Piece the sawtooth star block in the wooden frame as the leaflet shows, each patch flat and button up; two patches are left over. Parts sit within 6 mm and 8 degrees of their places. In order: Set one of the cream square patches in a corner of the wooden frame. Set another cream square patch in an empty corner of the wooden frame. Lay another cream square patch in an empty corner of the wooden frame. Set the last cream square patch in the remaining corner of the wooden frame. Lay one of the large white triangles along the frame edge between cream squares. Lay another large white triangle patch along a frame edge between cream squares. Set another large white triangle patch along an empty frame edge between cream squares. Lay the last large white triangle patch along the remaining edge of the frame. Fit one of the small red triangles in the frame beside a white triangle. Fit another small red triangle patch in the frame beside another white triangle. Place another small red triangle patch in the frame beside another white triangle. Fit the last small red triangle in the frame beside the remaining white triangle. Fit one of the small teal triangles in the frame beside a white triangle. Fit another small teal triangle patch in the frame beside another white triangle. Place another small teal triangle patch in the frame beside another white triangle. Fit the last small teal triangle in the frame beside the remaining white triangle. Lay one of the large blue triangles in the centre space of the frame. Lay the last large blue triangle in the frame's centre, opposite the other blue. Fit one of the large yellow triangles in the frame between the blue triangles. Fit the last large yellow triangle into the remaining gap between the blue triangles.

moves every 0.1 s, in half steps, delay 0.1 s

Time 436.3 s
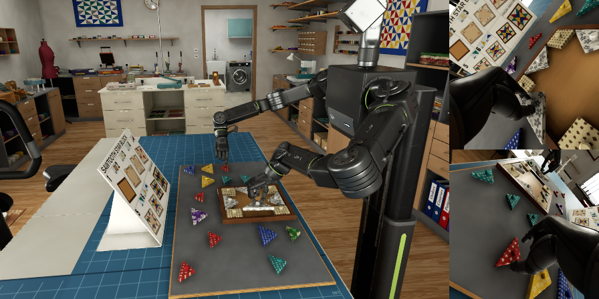C519 R497638595500600500511500401025t512513605i513565606m505537562r492534555l482533550e561574629 L525632490500600500599500485005t513475605i513454606m505463554r492465549l482465544e574574415

hold
hold
hold
Rt500504500i500495500 L502502499500498500500
R501504497t500505500i500494500 L502506499500496500500
R501510497t500505500i500494500 L501510497500494500500
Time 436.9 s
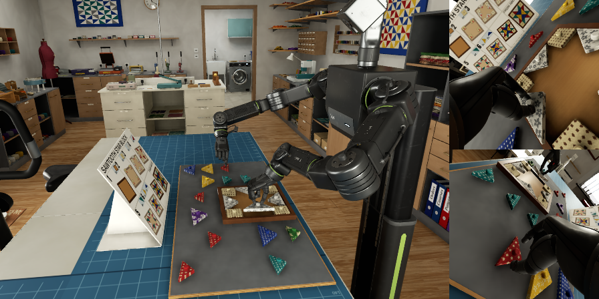C519 R497638595500600500511500401022t513515605i513563606m505537562r492534555l482533550e561574629 L525633490499600500599501488005t513475605i513454606m505463554r492465549l482465544e573576416

R501514497t500505500i500494500 L503514496500492500500
R501514497t500505500i500494500 L504514498
R502514499t500505500i500493500 L504514498
R504512498t500505500i500493500 L502514499
Rt500505500i500493500 L502516499
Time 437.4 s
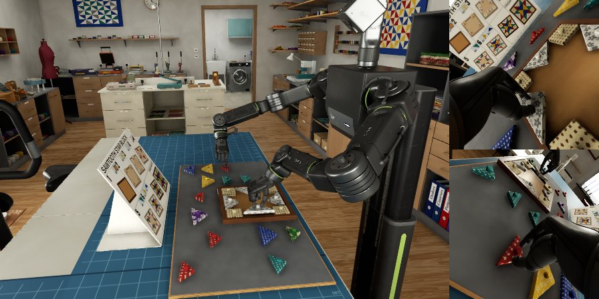C519 R497641595500600500511500401009t513523605i513553606m505537562r492534555l482533550e561575628 L526636490499600500600501491005t513475605i513454606m505463554r492465549l482465544e574578417

R502506499t500505500i501493500 L502516499
Rt500505500i501493500 L502516499
R502502499t500503499i501495498 L502514499
Rt500507498i501491497m500500499r500500498l500500499 L501514497
Rt500508497i501491496m500500497l500500498 L501514497
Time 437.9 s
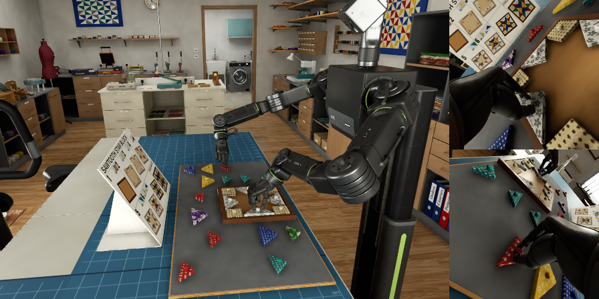C519 R497641595500600500511500401004t513525605i514548606m505537562r492534555l482533550e561576628 L526638490499600500600501491005t513475605i513454606m505463554r492465549l482465544e574579418

Rt501510497i502490496r500500497
Ri502490497m500500497l501500498
Rm500500497r500500498l501500498
hold
Rm500500497r500500498l500500498
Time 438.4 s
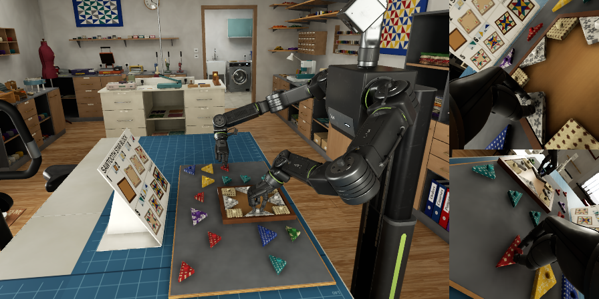C519 R497641595500600500511500401004t513526605i514548606m505537557r492534552l483533547e561576628 L525639490499600500600501491005t513475605i513454606m505463554r492465549l482465544e574580418

hold
R502494499m500500498r500500498 Lt501494498i501506498
R502470499 Lt500499500i500501500
R504446495500502500500 L504500498t500501500i500499500
R510438488500504500500 L504498498t500501500i500499500
R519446472500508500500m500501499r499501499l500501499 L504494498t500502500i500498500
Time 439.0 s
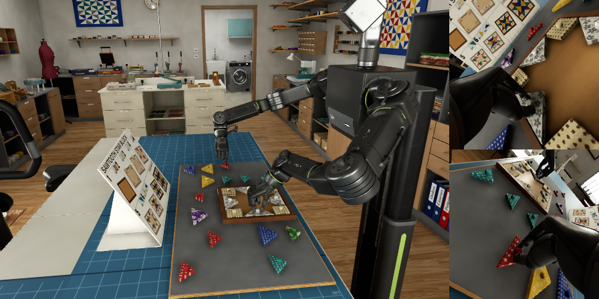C519 R497635594500600500511500401004t513526605i514548606m505537555r492534550l482533545e562573630 L525639490499600500600501491007t512477605i513452606m505463554r492465549l482465544e574579418

R532462449500514500500 L501482497t500503500i499497500
R545478427500520500500 L497472495t500506500i499491499m500500502r500500502l500500501
R553486412498524501500 L490464485500498500500t500510500i499486499m500499503r500501504
R558490407498526501500 L478466466t501510499i500486499m500501506l501502503
R560492403498526501500 L456472437500494500500t500505500r500500503
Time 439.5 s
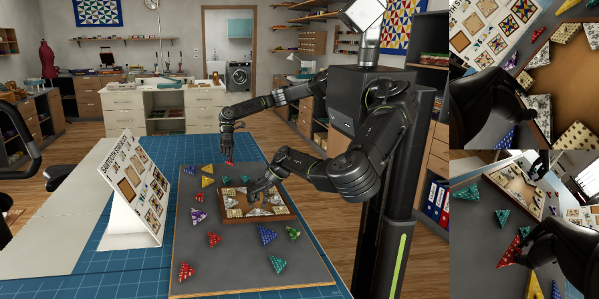C519 R504630583500600501499501400004t513526605i514548606m505538554r491535549l482534544e567571635 L524635489499600500600501492020t512484605i512442605m505462557r492465551l482465545e574578417

R559494402497526499500 L438480411500492500500t500500499r500500502l500501503
R559496402497526499500 L425486395500492500500t500498500m500500502r500500502l500500502
R559498402497526499500 L418490385500490500500m500500502l500500502
R560500403498526501500 L414492382500490500500r500500501
R560500403498526501500 L414494382500490500500r500500501l500500501
